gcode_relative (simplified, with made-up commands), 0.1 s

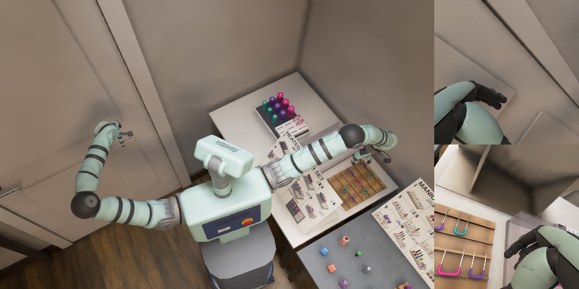R 52 -679 152, -13 -24 -96, 37 89 -27, 34, tips 13 7 105, 13 71 105, 5 37 62. L 441 330 414, 0 0 -100, -100 0 0, 81, tips 13 10 103, 18 -89 104, 3 -90 105. Base. Camera -431 72 1617, 49 -9 -87, -32 -95 -8

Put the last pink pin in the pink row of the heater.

T1 G91 G1 X-9.9 Y-1.4 Z-6.7 A0.7 B-0.7 C-6.3 S33.8
